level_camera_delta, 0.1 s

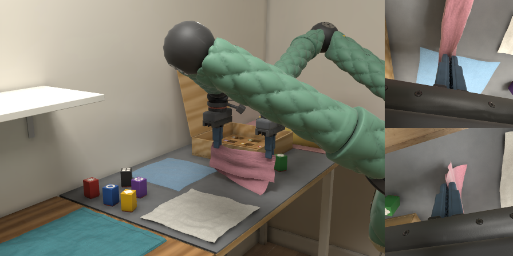R 241 437 1346, 0 100 0, -62 0 -78, 2. L 81 437 1466, 0 100 0, -62 0 -78, 2. Base. Camera 564, 0 25 97, 100 1 0

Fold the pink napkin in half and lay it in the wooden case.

R500501500500500500503 L500501499500500500498 B500500500
